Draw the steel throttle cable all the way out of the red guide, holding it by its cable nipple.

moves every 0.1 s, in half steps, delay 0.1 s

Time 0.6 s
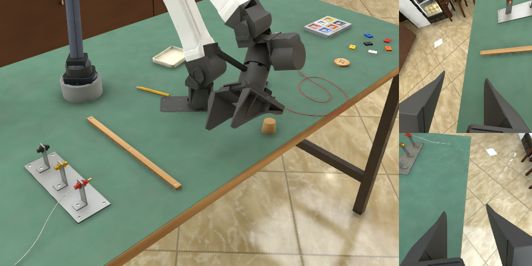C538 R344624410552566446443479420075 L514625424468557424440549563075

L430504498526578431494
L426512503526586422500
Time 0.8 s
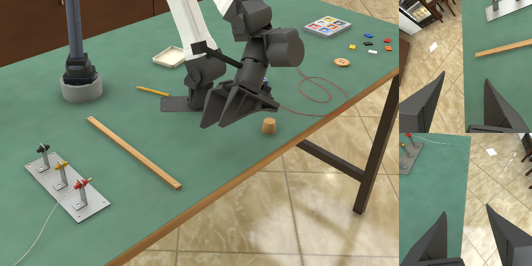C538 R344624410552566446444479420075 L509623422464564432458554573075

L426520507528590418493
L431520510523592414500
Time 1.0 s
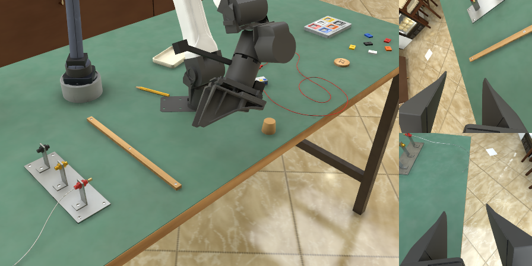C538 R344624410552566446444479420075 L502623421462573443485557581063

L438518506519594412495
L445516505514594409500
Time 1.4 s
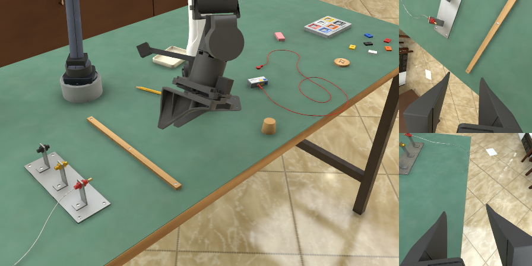C538 R344624410552566446444479420075 L488623420470588464546546576052

L458508505502598410494
L461504499498598411500
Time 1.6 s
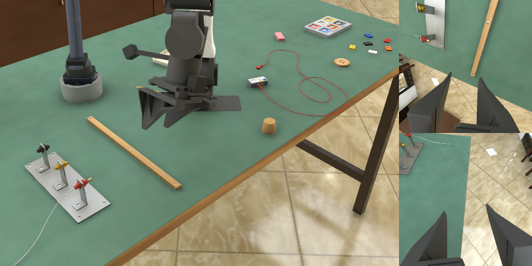C538 R344624410552566446443479420075 L482623420479593470571535561046

L462502496495600412494
L461500493491602412500
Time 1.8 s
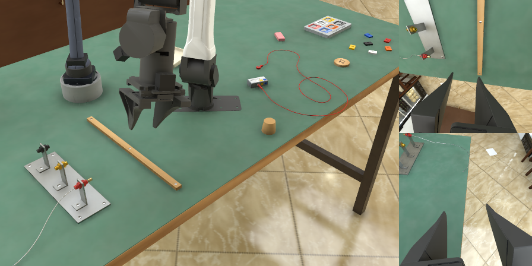C538 R344624410552566446443479420075 L476624419490596472589521541040

L462498491488602413494
L462494487484602413500
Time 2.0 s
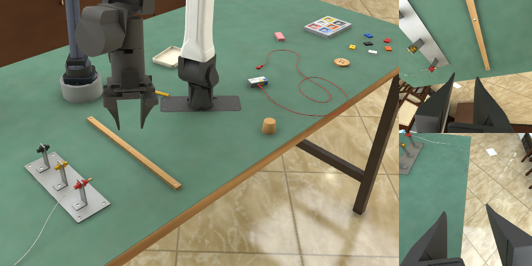C538 R344624410552566446443479420075 L471624419501596471599504517034

L461490479479602413495
L459486474475602413500
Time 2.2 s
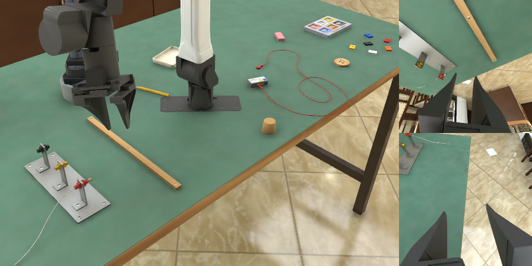C538 R344624410552566446443479420075 L466624419510593466599487492028

L455484468471600416500
L457488464470592422500
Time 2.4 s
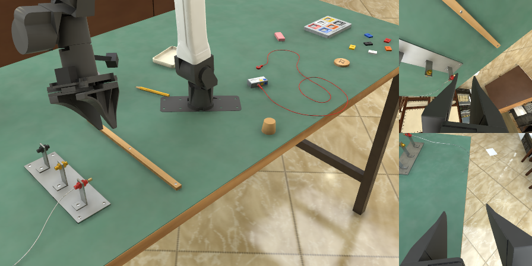C538 R344624410552566446443479420075 L461624419517589457590468469028

L459492456471580435500
L463496452475560450500
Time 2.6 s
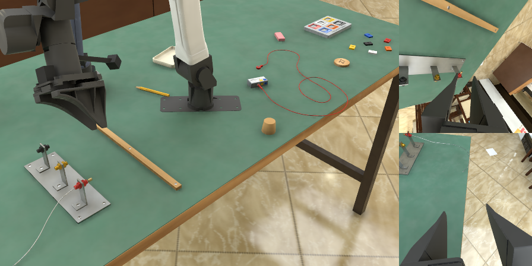C538 R344624410552566446443479420075 L458624418521583449574452452028

L471502453480538468500
L482508463
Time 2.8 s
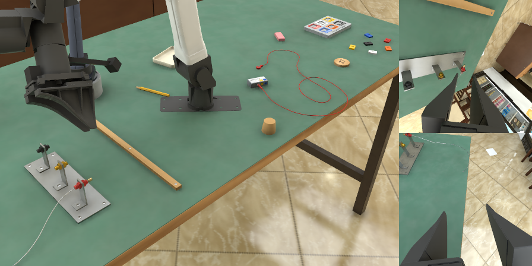C538 R344624410552566446443479420075 L454624416521578441561442445028

hold
hold
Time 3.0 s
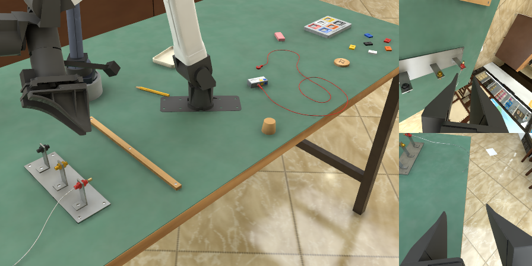C538 R344624410552566446443479420075 L453624413522575438556438444028

hold
hold
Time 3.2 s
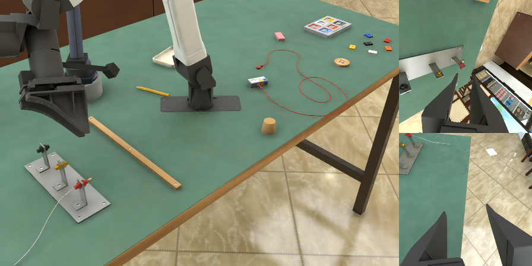C538 R344624410552566446443479420075 L453624413521574437555437444028

L502512490
L504520486498502495497
L510536478499502493500
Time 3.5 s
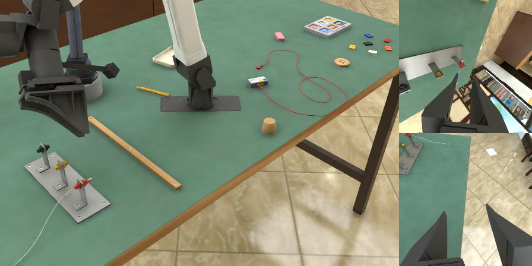C538 R344624410552566446443479420075 L453624412521574436554437445028

L517552473500502491500
L524568463
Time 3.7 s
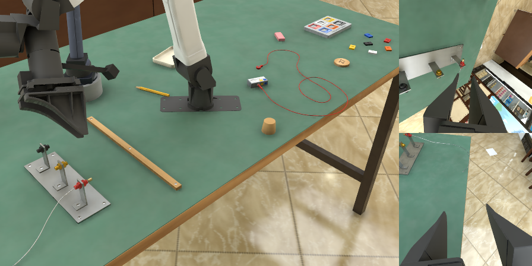C538 R344624410552566446443479420075 L453625412521574436554437445025

L526576455500500491500
L521574455499500493500
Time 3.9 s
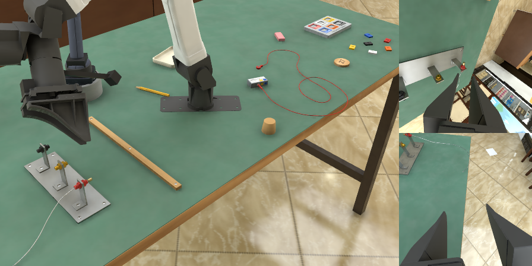C538 R344624410552566446443479420075 L454629410522574437553436444025

L514566456498502495497
L508552464
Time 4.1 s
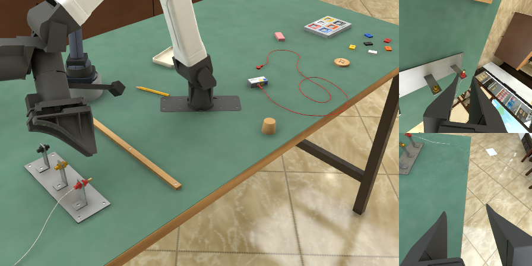C538 R344624410552566446443479420075 L457634407525574437552435444025

L505538471
L500526480
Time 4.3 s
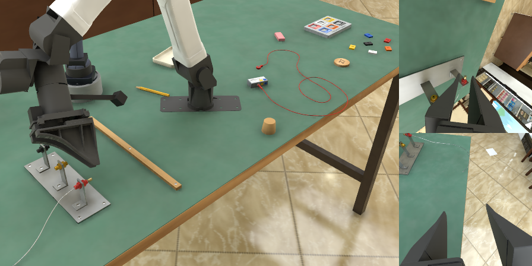C538 R344624410552566446444479420075 L458638405525574437552435444022

L500520487
L502518492499502497500
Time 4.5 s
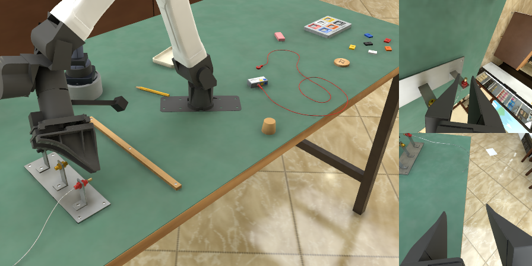C538 R344624410552566446443479420075 L458639403525573436552434445022

hold
hold
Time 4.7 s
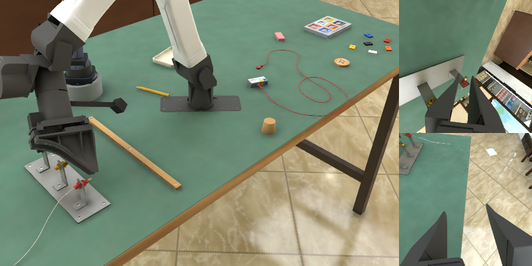C538 R344624410552566446443479420075 L457639403524573436552434445022

L507516499
L507514499503500495500
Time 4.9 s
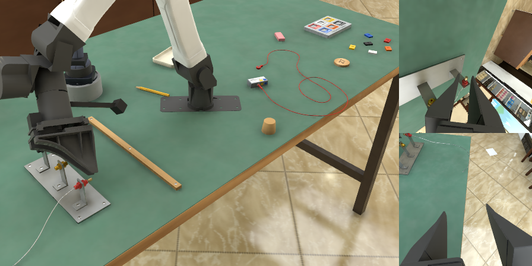C538 R344624410552566446443479420075 L457639402523573435552434445022

hold
hold
L509516495503500495497
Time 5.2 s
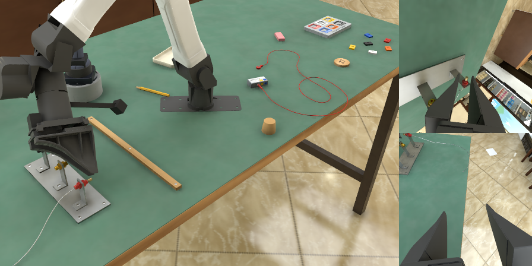C538 R344624410552566446443479420075 L457640402524573435552434445022

L509518491503500495496
L509522486
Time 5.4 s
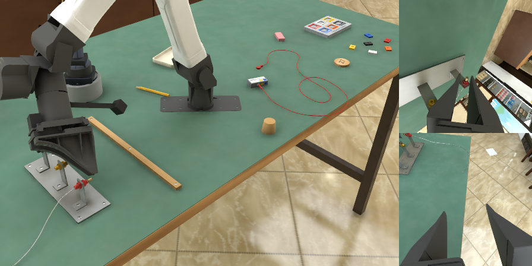C538 R344624410552566446443479420075 L457640402524573435552434445018

L509524482502498496500
L506520483
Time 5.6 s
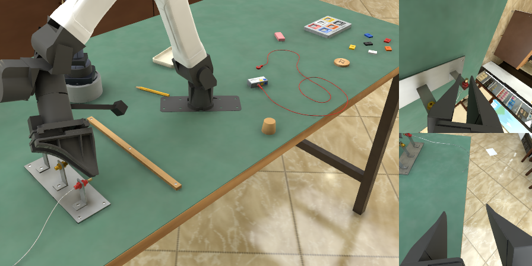C538 R344624410552566446443479420075 L458641402524573436551434445018

L504516486
L501512489
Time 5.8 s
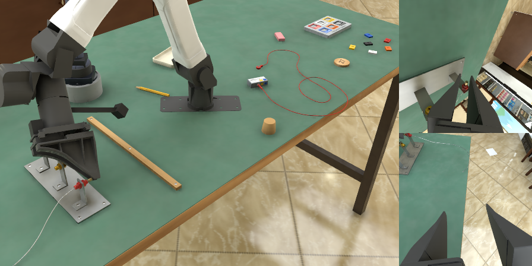C538 R344624410552566446443479420075 L458642401525573436551434445018

L500510491500502500497
hold
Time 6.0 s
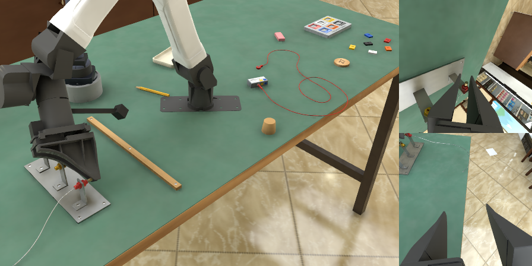C538 R344624410552566446443479420075 L458642401525573436551434445016

hold
L503510495501500498500
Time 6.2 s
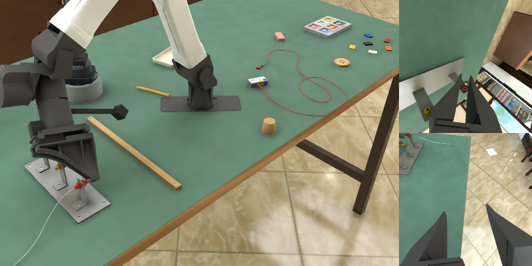C538 R344624410552566446443479420075 L458642400525572436551434445015

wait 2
L504510497501500498485
hold
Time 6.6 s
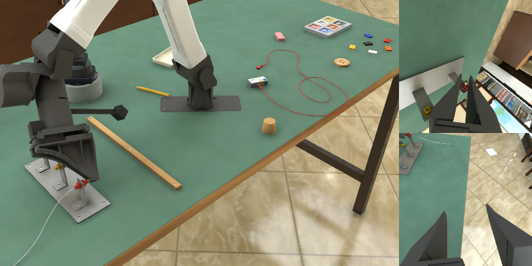C538 R344624410552566446443479420075 L458642400525572436551434445015

hold
hold
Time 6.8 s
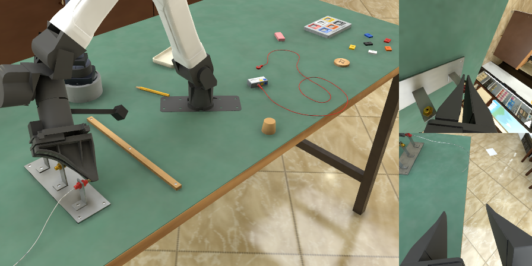C538 R344624410552566446443479420075 L458642400525572436551434445005

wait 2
L507498503499500502500
L513490510496500503500
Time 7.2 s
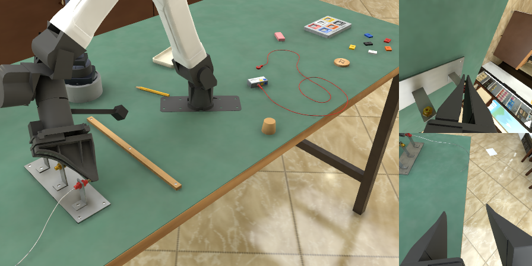C538 R344624410552566446444479420075 L458642400525572436551434445005

L522486524496500505500
L536486537
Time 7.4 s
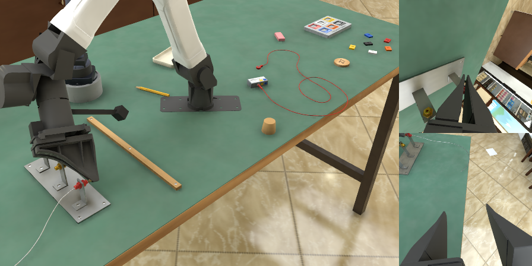C538 R344624410552566446443479420075 L459642400524572435552434446005

L555490552503500504500
L570494562506500505500
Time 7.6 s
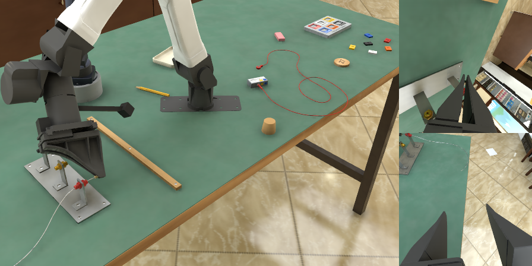C538 R344624410552566446443479420075 L462641403524572435551434445005

L589494573513500506500
L605490578520500505500
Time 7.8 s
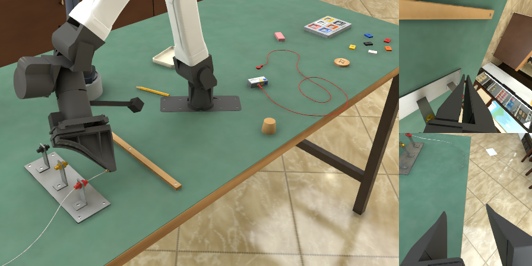C538 R344624410552566446443479420075 L467641408524573436552435445005

L624484580522500504500
L630480581528502502500
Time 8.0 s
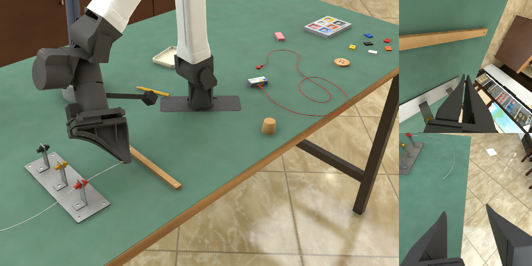C538 R344624410552566446443479420075 L474640413523575438554437444005

L631478584530504503500
L628478585530506501500
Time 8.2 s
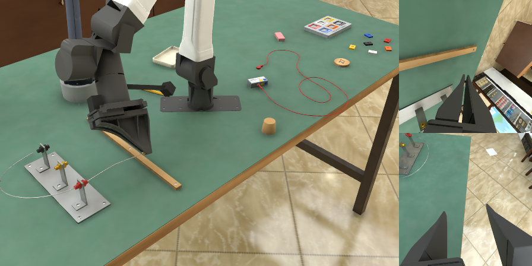C538 R344624410552566446443479420075 L484637417522578441556441442005

L627480587532508502500
L626482588535510501500
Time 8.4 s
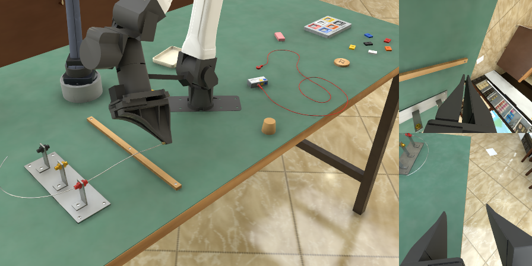C538 R344624410552566446443479420075 L493634422521580444559444441005

L624484589536512499500
L622482588536514499500
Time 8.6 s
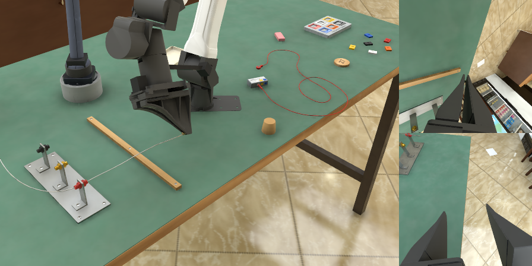C538 R344624410552566446443479420075 L502631426520583448561448440005

L618480587536516499500
L615478585535518501500
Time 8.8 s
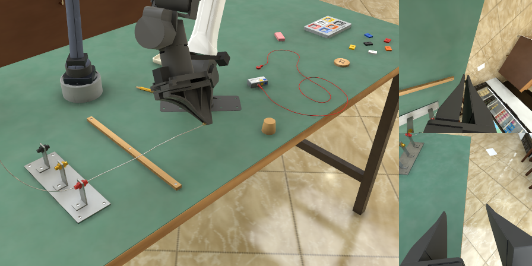C538 R344624410552566446443479420075 L512629431520585451562450439005

L609484582538520504500
L602484575540524508500
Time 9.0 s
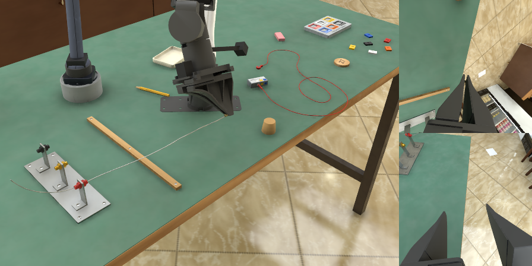C538 R344624410552566446443479420075 L523627437522588458564455438005

L597478566535526510500
L595474560532530511500
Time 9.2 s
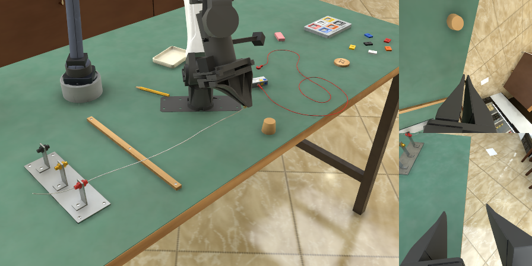C538 R344624410552566446444479420075 L532626443521592466566461435005

L596470559527530513500
L595468556524530511500
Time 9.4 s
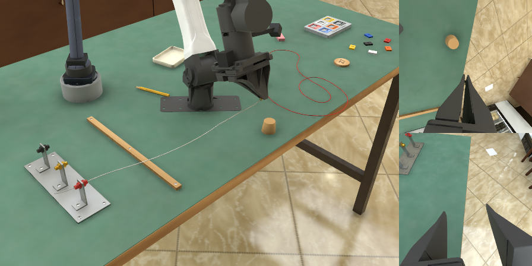C538 R344624410552566446443479420075 L540624448519594473566468433005

L586470547
L572476539510528507500
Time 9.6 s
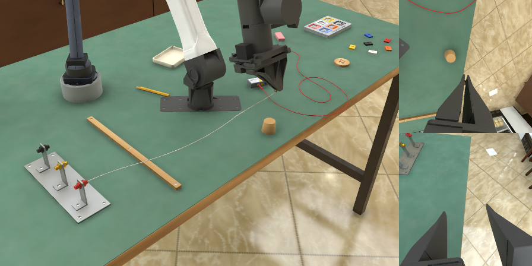C538 R344624410552566446443479420075 L549622453516596478566473430005

L553482527506524505500
L536488517
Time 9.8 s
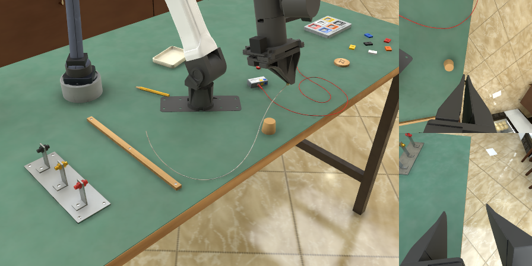C538 R344624410552566446443479420075 L555620457514597480564476427005

L520492505
hold
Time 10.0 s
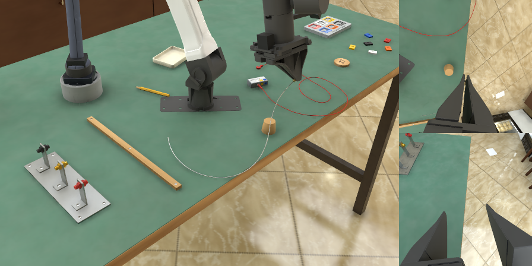C538 R344624410552566446443479420075 L558620458513597481562477425005

L502494496
hold
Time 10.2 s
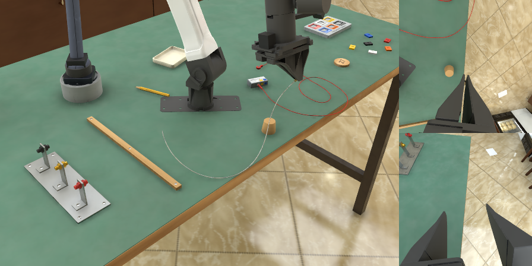C538 R344624410552566446444479420075 L558620458512597481560478423005

hold
hold
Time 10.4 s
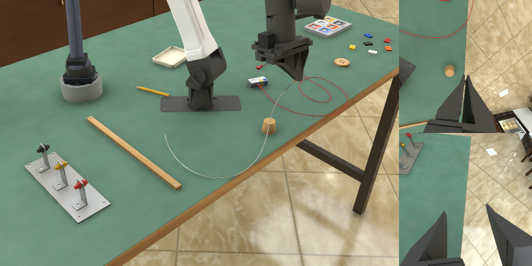C538 R344624410552566446443479420075 L558620458511597481559478423005

hold
hold
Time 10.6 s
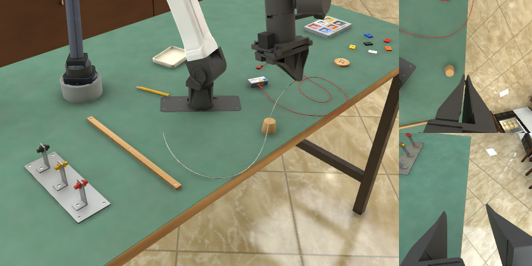C538 R344624410552566446443479420075 L558620458511598481559478422005

hold
hold
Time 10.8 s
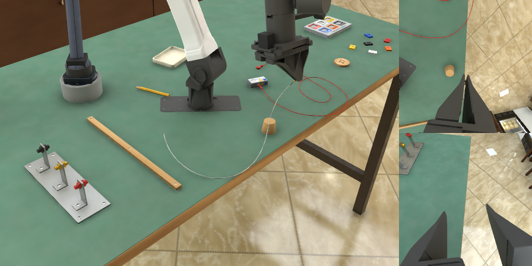C538 R344624410552566446443479420075 L558620458511598481559478422005

hold
L489500499502502501500
L476506500506506501500
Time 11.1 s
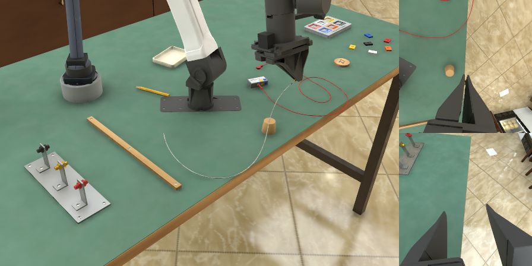C538 R344624410552566446443479420075 L558620458511598481559478422005

L457512493510514502500
L438524486517524506500
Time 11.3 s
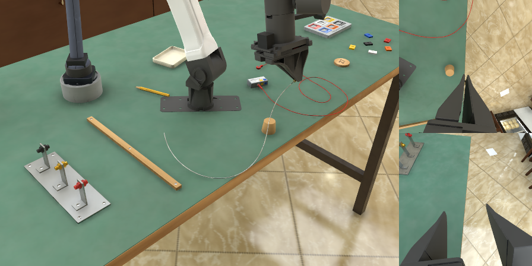C538 R344624410552566446443479420075 L557620457511598481557478421005

L419542480528532511500
L410556475537540515500
